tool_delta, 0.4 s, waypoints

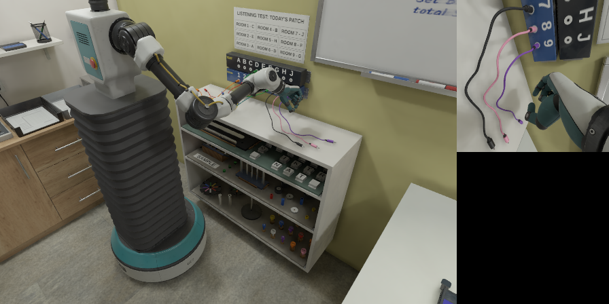R 280 583 1114, 52 80 -31, 50 1 87, 8, tips 17 31 106, 18 63 108, 6 44 74, -10 40 66, -21 39 59. Base. Camera 1549, -2 58 81, 100 3 0

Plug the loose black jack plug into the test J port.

R495423579516501532499t500501500i500499500m500500500l500500499 B500500500
